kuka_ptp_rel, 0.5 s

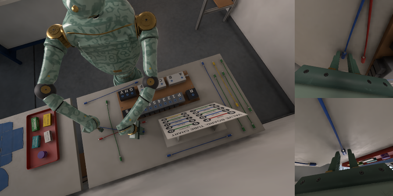R joints 94 16 -130 72 -122 103 -48, 489 -265 839, -18 -57 -80, 95 -30 -1, 24. L joints 76 2 -89 45 92 -108 163, 582 130 835, 5 38 -93, -99 14 1, 24. Torso joints 341. Base. Camera 687 223 1801, -33 -3 -94, 10 99 -7

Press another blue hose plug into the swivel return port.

R: PTP_REL {A1 -0.18, A2 -0.11, A3 -0.06, A4 -0.37, A5 0.06, A6 -0.16, A7 -0.10}
L: PTP_REL {A1 -0.03, A2 -0.20, A3 0.17, A4 -0.49, A5 -0.20, A6 0.12, A7 -0.35}
